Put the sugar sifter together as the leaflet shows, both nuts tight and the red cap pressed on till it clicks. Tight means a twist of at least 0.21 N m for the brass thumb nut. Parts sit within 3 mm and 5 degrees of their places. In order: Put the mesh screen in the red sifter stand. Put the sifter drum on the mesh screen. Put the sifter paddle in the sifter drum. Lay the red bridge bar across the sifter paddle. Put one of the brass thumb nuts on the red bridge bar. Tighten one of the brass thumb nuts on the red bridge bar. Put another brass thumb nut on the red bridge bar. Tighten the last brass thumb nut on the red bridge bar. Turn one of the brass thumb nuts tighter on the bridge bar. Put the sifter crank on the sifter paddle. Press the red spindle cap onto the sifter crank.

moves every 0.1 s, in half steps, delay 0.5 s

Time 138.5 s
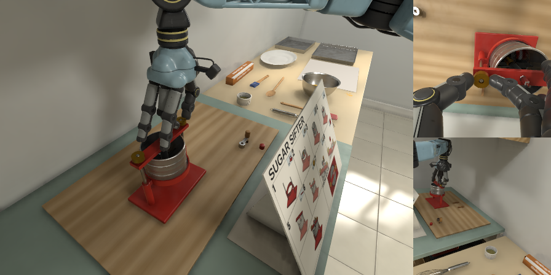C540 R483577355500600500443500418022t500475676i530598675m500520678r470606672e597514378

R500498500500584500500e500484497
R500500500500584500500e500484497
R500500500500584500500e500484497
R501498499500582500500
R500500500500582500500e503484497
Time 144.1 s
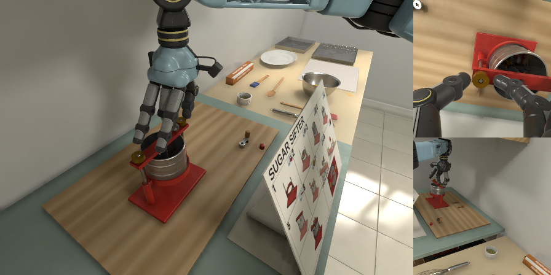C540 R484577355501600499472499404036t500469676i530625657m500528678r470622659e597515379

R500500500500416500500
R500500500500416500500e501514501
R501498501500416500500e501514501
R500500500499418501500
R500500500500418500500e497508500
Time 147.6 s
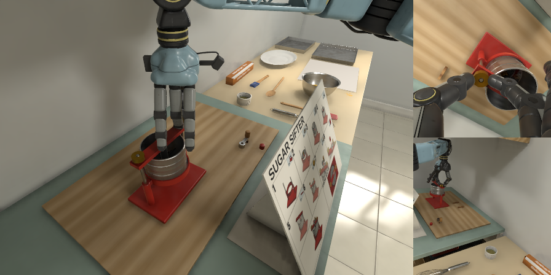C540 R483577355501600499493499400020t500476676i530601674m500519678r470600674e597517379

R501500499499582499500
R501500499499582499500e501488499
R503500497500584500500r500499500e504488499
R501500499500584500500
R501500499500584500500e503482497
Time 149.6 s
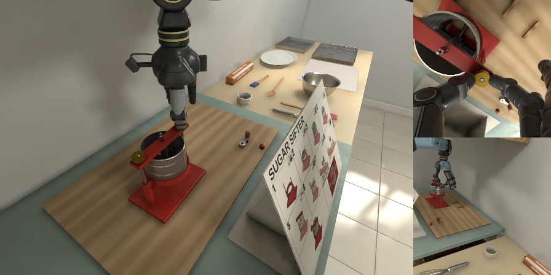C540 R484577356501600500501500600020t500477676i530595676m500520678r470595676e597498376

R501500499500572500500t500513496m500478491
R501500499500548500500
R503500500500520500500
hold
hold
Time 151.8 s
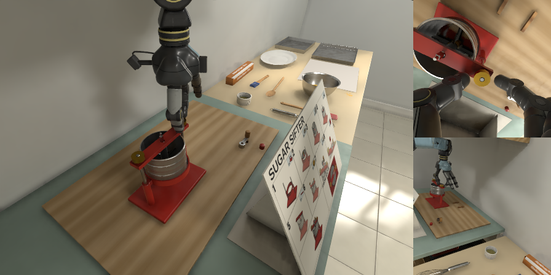C540 R484577356500600499492501600038t500468676i530619662m500530678r470620661e598499376

R500500500500414500500e498522504
R500500500500416500500i500501499e498522504
R500500500500416500500
R500500497500418500500e500518503
R500500497500418500500i500502498
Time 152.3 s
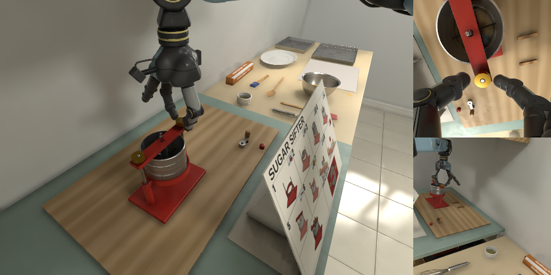C540 R484577355500600499424501565037t500469676i530624658m500529678r470624657e597504377

R500502500500418500500e500518503
R500498500500418500500e500518503
R500500500500418500500e497520503
R500500500500418500500e500518503
R501500499500418500500
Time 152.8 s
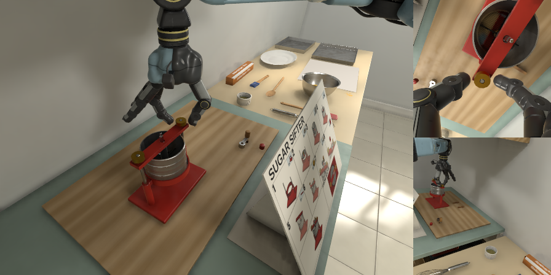C540 R484577355500600499400500501037t500469676i530623658m500529678r470625657e597508378

R501500499500418500500e499512501
R500500500500418500500e496516501
R500500500500418500500
R500500500500418500500e499512501
R501500499500420500500
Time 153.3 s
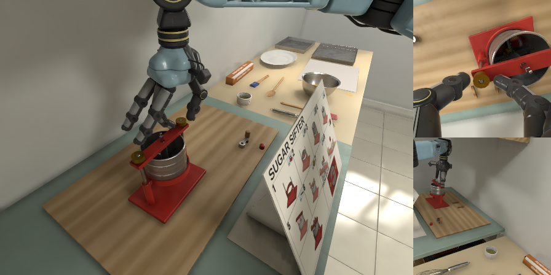C540 R484577355500600499427500431037t500469676i530623659m500529678r470625657e597513378

R500502500500422500500e499516501
R500500500501440501500
R500500500500472500500
R500498500500494500500
hold
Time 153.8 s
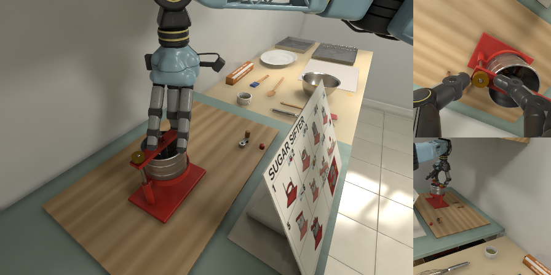C540 R484577355501600499502499400037t500469676i530623659m500529678r470625657e597517379

hold
Rt500503500i500502498m500497500
R497500500500502500500t500505500m500495500
Rt500505500
R500500500500502500500t500505500m500495500
R500500500500502500500t500499500m500495500
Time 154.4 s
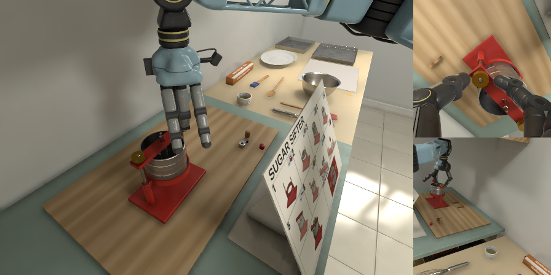C540 R484577355500600499529499404037t500469676i530623659m500529678r470625657e597518379

R500500500500506500500t500499500m500495500
R500500500500526500500m500495500e500500500
R500500500500548500500t500505499i500502498m500496499r500499501
R500500500500566500500t500510497i500499501m500489495r500494505e503494500
R500500500500578500500t500515495i500495504m500481492r500493506e499490499
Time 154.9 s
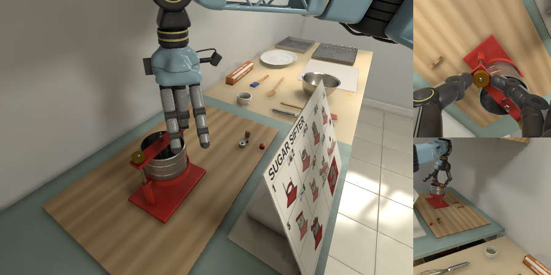C540 R484577355500600499528499404027t500473676i530622659m500523678r470625657e597518379

R500500500500582500500i500492506m500481492r500492506e501488499
R500500500500582500500t500513496i500491507r500492506e501488499
R500500500500582500500i500492506m500481493r500492506e499488499
R500498500500584500500i500492505r500492505e499488499
R500498500500584500500i500496503r500492505
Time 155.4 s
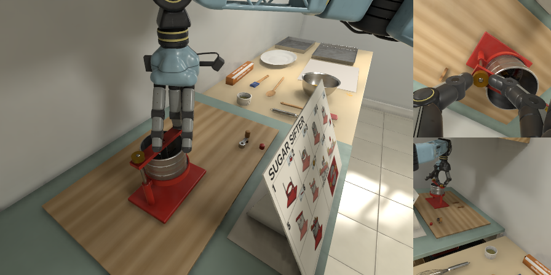C540 R483577355500600499482499402021t500475675i530620661m500519677r470620661e597517379

R500500500500586500500i500497502r500492505e501488499
R500500500500586500500i500496502r500492505
R500500500499586499500i500499500m500481492r500492505e500484497
R501500499500586500500i500499501r500493503e500484497
R501500499500584500500i500496502e504490499
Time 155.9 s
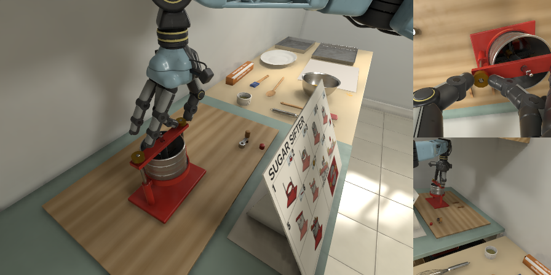C540 R483577355500600500418500442020t500475675i530608670m500519677r470608669e597513378

R501498499500584500500i500496502r500497501
R501500499500586500500i500502499r500498501e503482497
R501500499500586500500
R501500499500586500500e503484497
R501500499500586500500
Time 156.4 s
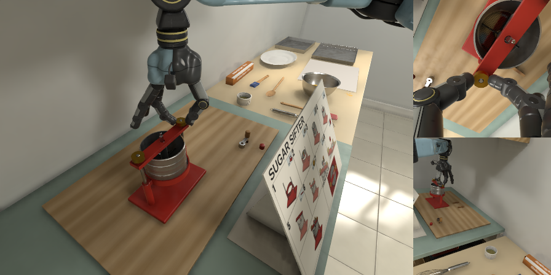C540 R483577356500600500402500517020t500476675i530606672m500519677r470597675e597509378

R501500499500586500500e502482496
R501498499500586500500
R501500499499584499500e502480496
R501500499500584500500e502482496
R501500499500586500500
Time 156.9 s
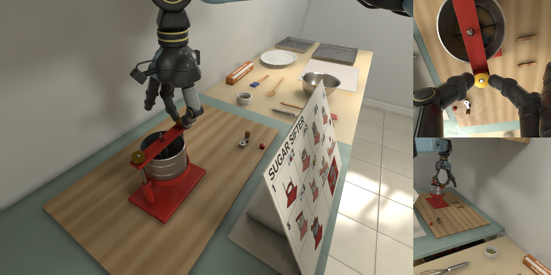C540 R483578356500600500443500582020t500476675i530606672m500520677r470595676e597503377

R501498499500586500500e499474493
R501500499500586500500e500478494
R501500499500586500500e500480494
R500498497500582500500
R501500499500574500500e498474491
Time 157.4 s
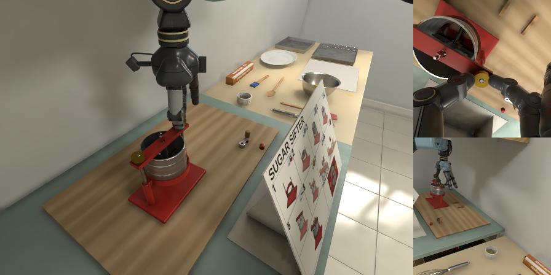C540 R484578356501600500518500598020t500476675i530606672m500520677r470595676e597497375

R501500499500556500500
hold
R501500499500506500500
hold
hold
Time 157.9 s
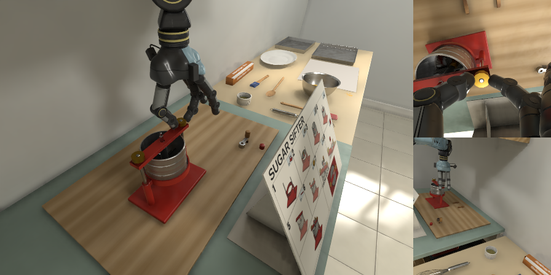C540 R484578356501600500581500559020t500476675i530606672m500520677r470595676e597490373

R500498500t500506498i500501499m500490497
R500498500500498500500t500501500i500501500m500499500
Rt500499500m500501500
R501498499500494500500i500501499
R500500500500472500500t500499500m500500499e503516506
R500500500500446500500i500498501m500501500
R500500500500428500500t500495500i500500501m500505500r500502499e502528509
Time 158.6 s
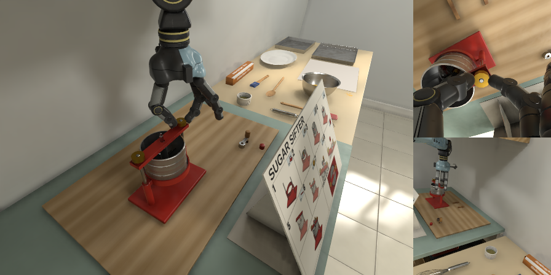C540 R484577356500600499587500549021t500476676i530605672m500520678r470595676e597489373

R500500500500418500500t500494500i500510493m500507500r500515492e501532510
R500500500500414500500i500513491m500506500r500517491
R499500501499414501500t500498500i500508494m500503500r500516490e501526507
R499500499500416500500i500512490r500516489e500532508
R500502500500416500500t500501500i500509492r500513490
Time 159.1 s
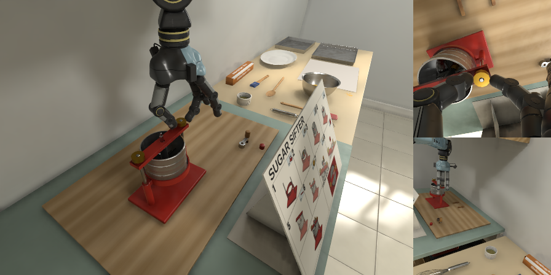C540 R484577356500600500571500571026t500473676i530605672m500523678r470595676e597492374

R499500499500416500500i500508493e500522506
R500500500500416500500r500503497e500524506
R500500500500414500500r500504497e500524506
R500500500500414500500r500504496e498522504
R499500499500416500500r500503497
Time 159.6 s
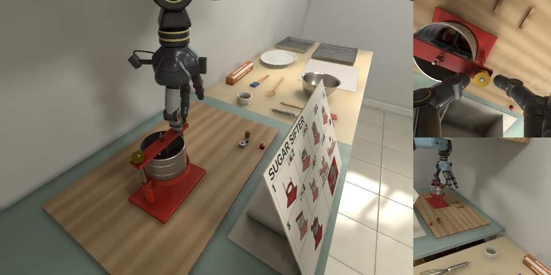C540 R484577356500600499500501600037t500468676i530619662m500529678r470619662e597499376

R499500499500416500500r500501499e498522504
R499498499500416500500
R501500499500416500500e497518503
R500500500500414500500e497520503
R500502500500414500500e497520503
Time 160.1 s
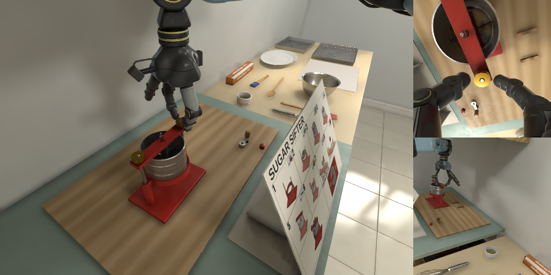C540 R484577356500600499429501571036t500469676i530624657m500529678r470624657e597505377

R500500500500416500500e500518503
R500500497500416500500
R500500497500416500500e500518503
R500500500500416500500
R500500500500414500500e496516501
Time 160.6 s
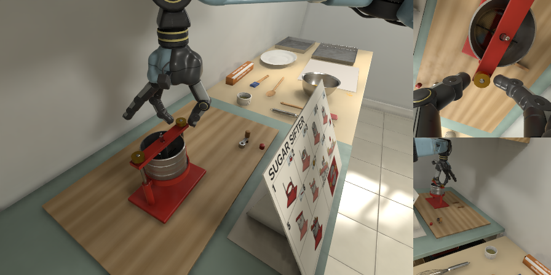C540 R483577355500600499400500500036t500469676i530624657m500529678r470625657e597510378

R500500500500414500500e496516501
R501500499500416500500e499514501
R501500499500418500500e501510501
R501502499500420500500e501512501
R500504500500442500500
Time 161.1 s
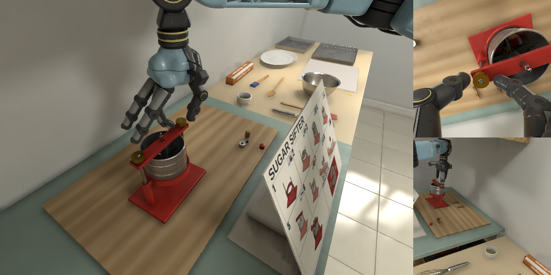C540 R484577355500600499429500429036t500469676i530624657m500529678r470625657e597514378

R500502500500474500500
hold
hold
hold
R499500501t500504500m500497500
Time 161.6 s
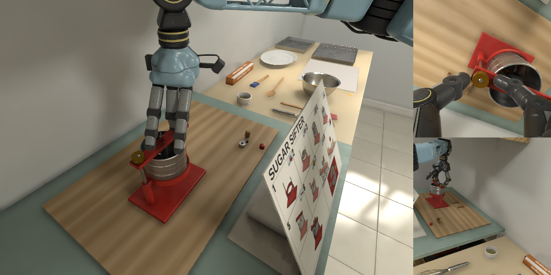C540 R484578355501600499497499400036t500469676i530624657m500529678r470625657e597518379

R497498503500502500500t500505500m500496500
Rt500505500m500496500
R500500500500502500500t500505500m500496500
Rt500505500m500496500
R499500499500502500500t500500499m500496500
R499500499500502500500m500496500
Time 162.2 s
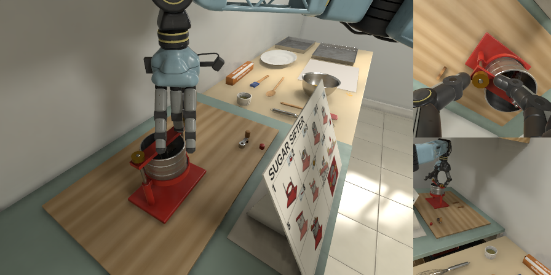C540 R484578355501600499502499400035t500470676i530624657m500528678r470625657e597517379

R500500497500504500500t500509497i500498502m500489496r500497502
R500500500500508500500t500519494i500493506m500478491r500493506e504506502
R500500500500514500500t500526490m500469485r500493506e500502500
R500498500500522500500i500492506r500492506
R500498497500528500500i500492506m500468485r500492506e500498500
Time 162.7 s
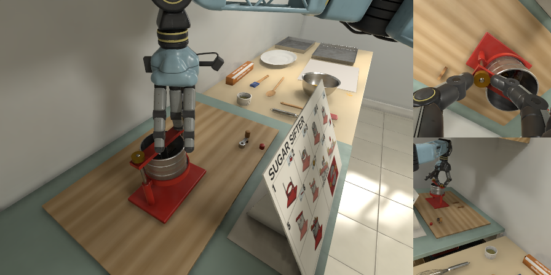C540 R483578356501600499501499400025t500474676i530624657m500523678r470625657e596517379

R500498497500530500500i500492506r500492506
R500498497500528500500i500492505m500469485r500492505
R500498497500526500500i500492505r500492505
R501498499500522500500i500492505r500492505e500500500
Ri500492505r500492505
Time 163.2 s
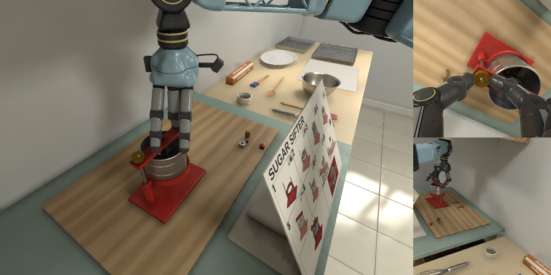C540 R483578356501600499490499401021t500476675i530617663m500520677r470617663e596517379

R500498497500504500500r500492504
hold
hold
R500498497500510500500r500497501
R500498497500522500500
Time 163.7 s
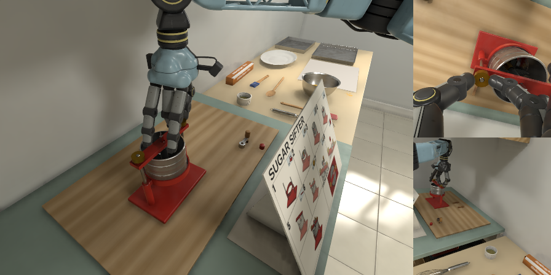C540 R483578356500600499467499406020t500477675i530605671m500520677r470605671e597516379

R500498497500526500500
R500498497500524500500e500500500
R500498497500514500500
R500498497500506500500
hold
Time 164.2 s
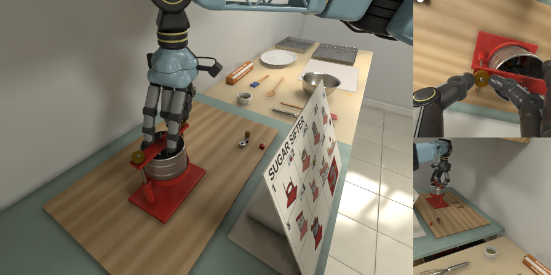C540 R483578356500600499463499407020t500476675i530600675m500520677r470596676e596516379

hold
R500498497500510500500
R500498497500520500500
R500498497500528500500e500498500
R500498497500532500500
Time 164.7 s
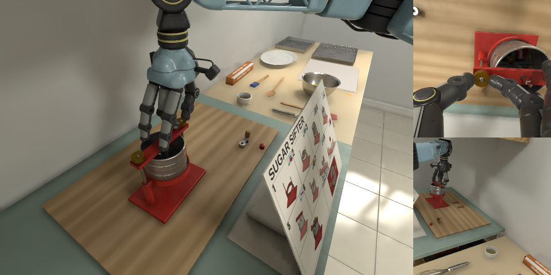C540 R483578356500600499448500414020t500477675i530600675m500520677r470595676e597516379

R500498497500532500500
R500498497500528500500
R499498499500516500500
R499498499500506500500
hold
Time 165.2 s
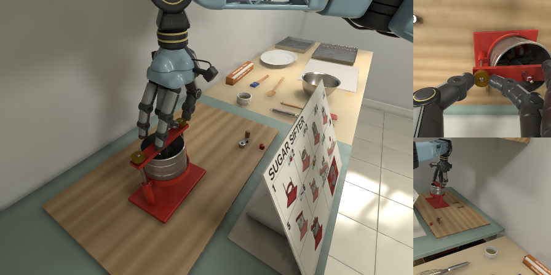C540 R483578356500600499436500423020t500477675i530600675m500520677r470595676e597515379

hold
R499498499500508500500e497504500
R499498499500514500500e497504500
R499498499500522500500
R499498499500526500500
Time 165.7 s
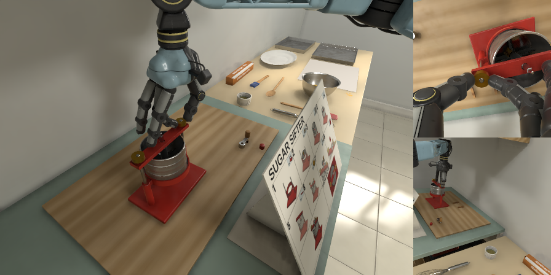C540 R483578356500600499425500434019t500477675i530599675m500519677r470595676e597513378

R499498499500524500500
R499498499500520500500e500500500
R499498499500512500500
hold
hold
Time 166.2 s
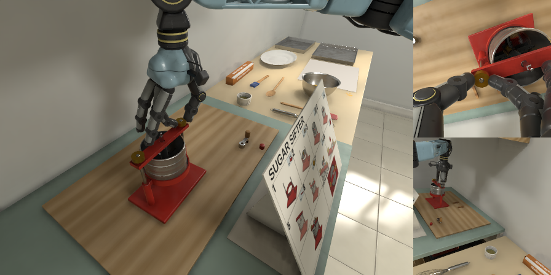C540 R483578356500600499418500443019t500477675i530599675m500519677r470595676e597513378

R499498499500512500500
R499498499500524500500
R499498499500528500500e500498500
R499498499500526500500
R499498499500516500500
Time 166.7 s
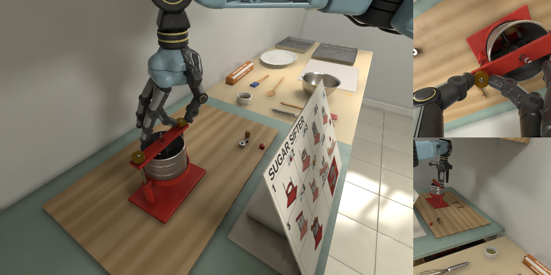C540 R483578356500600499412500453019t500477675i530599675m500519677r470595676e597513378

hold
hold
R497498500500510500500
R497498500500520500500
R497498500500522500500
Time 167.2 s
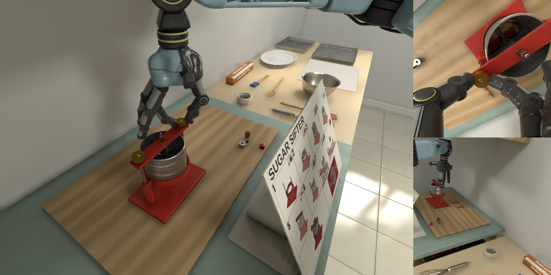C540 R483578356500600499405500469019t500477675i530599675m500519677r470595676e597512378

R499498499500520500500e500500500
R499498499500514500500
hold
hold
R497498500500508500500
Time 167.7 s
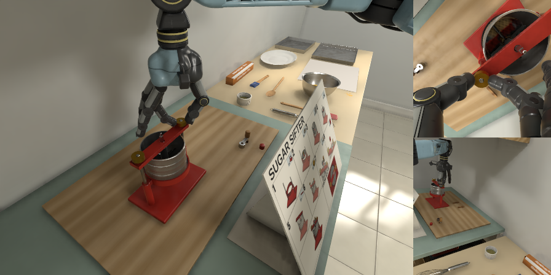C540 R483578356501600499402500479019t500477675i530599675m500519677r470595676e597511378

R497498500500514500500
R499498499501518501500
R499498499501516501500
R497498500500510500500
hold
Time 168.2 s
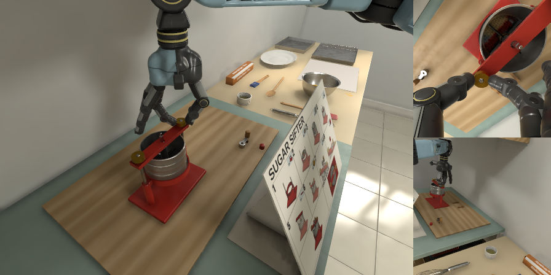C540 R483578356501600499401501487019t500477675i530599675m500519677r470595676e597511378

hold
R497498500500508500500e501508501
R497498500500514500500e500502500
R497498500500516500500
R497498500500514500500
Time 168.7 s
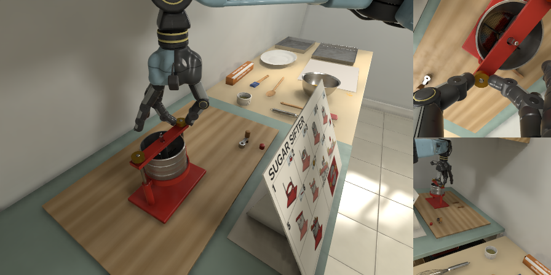C540 R483578356501600499400501498019t500477675i530599675m500519677r470595676e597510378

R497498500500510500500
hold
hold
Rt500517493m500477490
R497496500t500506498m500492497
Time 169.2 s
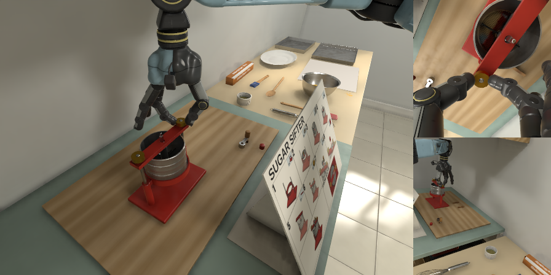C540 R483578356501600499400501506019t500477675i530599675m500519677r470595676e597510378

R497494500501500501500t500499500m500500501
R500496500501496501500m500501500
R500498500500476500500e499508501
R500498500500452500500t500500499m500501499
R499500499500434500500t500498499m500503499e497518503
R500498500500422500500t500495500i500508495m500506500r500510495
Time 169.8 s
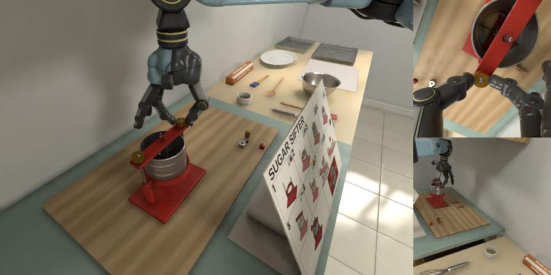C540 R483578356500600499400501508022t500475676i530599675m500520677r470595676e597509378

R500500500500416500500t500494500i500514491m500506501r500519489e500520503
R500500500500416500500i500515490r500520488
R501502499500416500500t500499500i500515489r500518488e499514501
R500500500500416500500i500512491r500511492e499514501
R501500499500418500500i500509493m500501500r500508494e496518501
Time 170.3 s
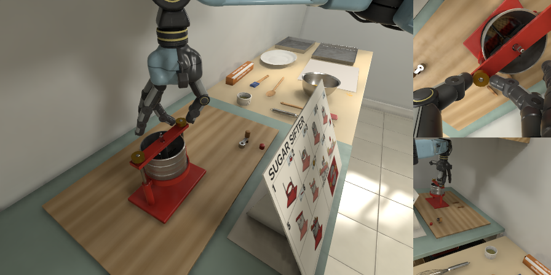C540 R483577356500600499407500463029t500472675i530601674m500524677r470597675e597512378

R501502499500424500500
R501504499500436500500r500503498e501510501
R500502500500464500500i500501499
R500500500500488500500
Rr500501499
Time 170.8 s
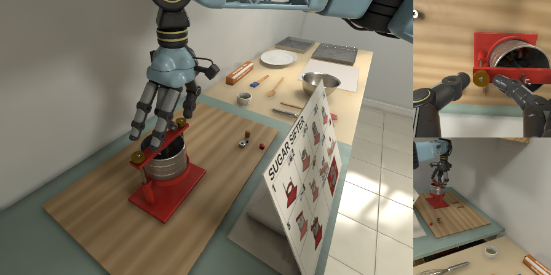C540 R483577356500600499453499412036t500469676i530622660m500527678r470621660e597515379

Rr500502498
Rt500501500m500498500
R500500500500502500500t500504500m500496500r500502498
Rm500496500
R500500500500502500500t500504500m500496500
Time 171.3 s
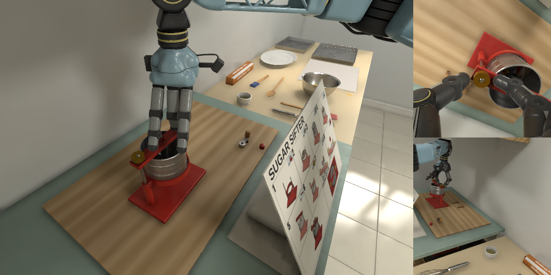C540 R483578355501600499489499401036t500469676i530624658m500528678r470623659e596517379

Rt500504500m500496500
R499500499500502500500t500504500m500496500
Rt500504500m500496500
R500500500500502500500t500499500m500499500
R500500500500504500500t500508497i500499500m500488495r500501499
R500500500500510500500t500516494i500496503m500475489r500497502
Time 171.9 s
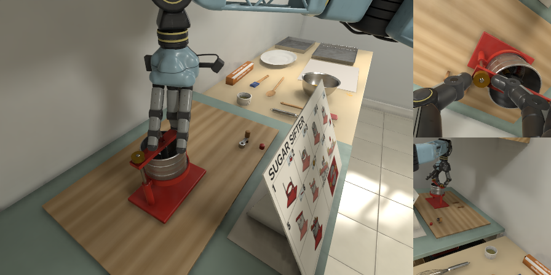C540 R483578355501600499488499401028t500473675i530623658m500524678r470622659e596517379

R500500500500516500500t500522491i500493506m500467484r500493505
R500498500500522500500i500493505r500492506e500500500
R500498500500528500500t500521491i500495504r500495504
R500498500500530500500i500495503r500498501
R500498500500530500500i500494504e500500500
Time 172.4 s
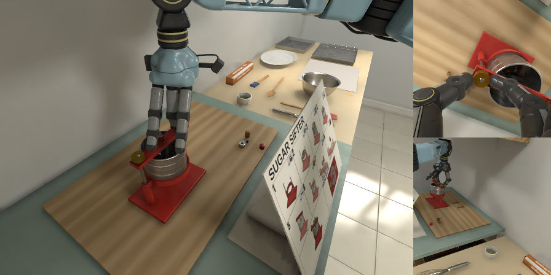C540 R483578355501600499485499401022t500475675i530621660m500520677r470621660e596517379

R500498500500526500500r500499500
R500498500500522500500i500494504r500495503
Rr500493504
R500498500500506500500
Rr500495502
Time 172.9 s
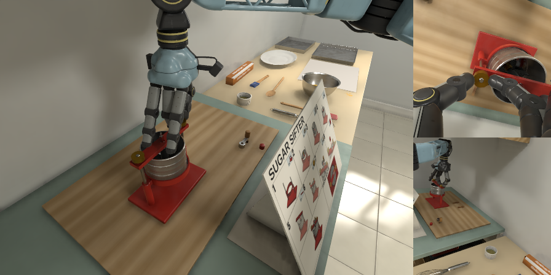C540 R483578355501600499464499407021t500476675i530610669m500520677r470609670e596516379

Ri500501499r500496502
Ri500501499r500496502
Ri500500499r500495502
Ri500498501
R501496499i500496502m500468485r500497501
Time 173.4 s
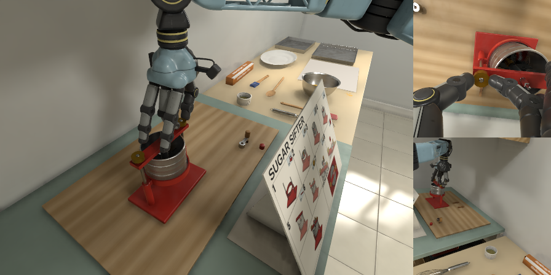C540 R483578356501600499453499412021t500476675i530603673m500520677r470602673e596516379

Ri500495503
hold
hold
R500498500500510500500
R500498500500518500500
